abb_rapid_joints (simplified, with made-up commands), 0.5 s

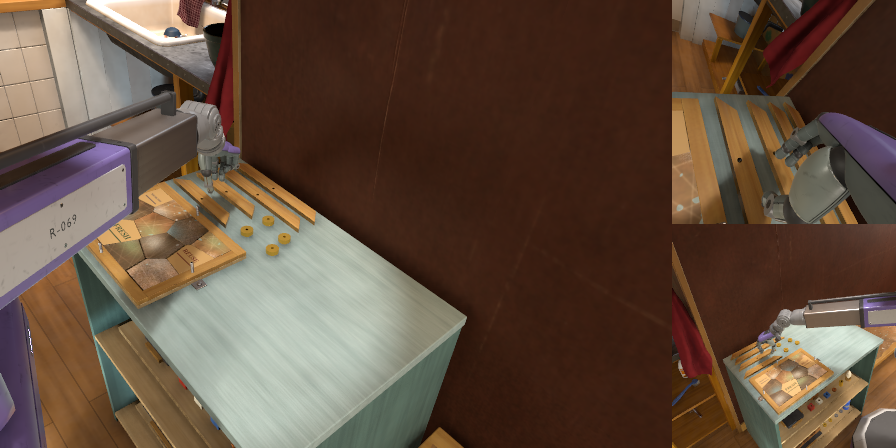R joints -50 79 203 1 -43 -2, 536 610 80, -1 -1 -100, 63 78 -2, 38, tips 15 21 122, 23 74 123, 6 74 123, -8 32 78, -19 32 71. Torso joints 696. Base. Camera 215 -376 719, 46 67 -58, 86 -50 10
MoveAbsJ [-50.1,78.8,203.4,1.3,-42.6,-1.6], v10, fine, tool0;
g_MoveTo 38.4;
Set_thumb [15.0,20.9,122.3];
Set_index [23.5,74.2,122.9];
Set_middle [6.3,74.2,123.0];
Set_ring [-8.4,31.6,78.4];
Set_little [-18.6,31.9,70.9];
Set_torso [695.9];
Set_base [0.0,0.0,0.0];

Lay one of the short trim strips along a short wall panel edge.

MoveAbsJ [-54.8,78.2,286.1,-29.1,-52.0,52.5], v800, fine, tool0;
g_MoveTo 39.0;
Set_thumb [14.8,20.9,122.4];
Set_index [23.5,74.4,122.9];
Set_middle [6.3,74.1,123.0];
Set_ring [-8.5,31.0,77.4];
Set_little [-18.3,32.0,71.2];
Set_base [-0.1,0.0,0.0];
